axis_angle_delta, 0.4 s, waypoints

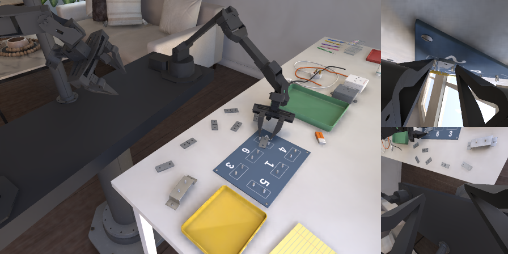R 264 -88 304, 23 50 -84, 36 -84 -40, 66. L 586 269 20, 10 -79 -60, 99 13 0, 37. Camera 731 -447 613, -43 64 -63, 83 56 1

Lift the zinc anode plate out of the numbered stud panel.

right position: 0.0 0.0 0.0; rotation: 0.27 0.96 -0.04 0.1
left position: 0.2 0.0 -0.1; rotation: 0.93 -0.35 -0.10 0.1; gripper: 1.4
